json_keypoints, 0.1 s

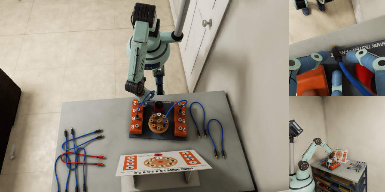R 384 -55 56, -20 30 -94, 72 69 7, 34, tips 0 -24 147, 22 13 146, -21 12 147. Base. Camera 1010 -122 1213, -49 4 -87, 8 100 0
{"arm": {"points": [407.3, -90.8, 168.2, 364.4, -73.7, 54.2, 403.2, -37.0, 57.7], "thumb": [0.0, -24.5, 147.0], "index": [21.8, 12.8, 146.5], "middle": [-21.3, 12.3, 146.7]}, "base": [0.0, 0.0, 0.000]}

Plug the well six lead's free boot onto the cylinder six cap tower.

{"arm": {"points": [406.5, -83.3, 152.0, 363.8, -65.8, 38.1, 402.6, -28.7, 41.9], "index": [21.8, 12.9, 146.4], "middle": [-21.9, 12.7, 146.1]}, "base": [0.0, -0.1, 0.000]}
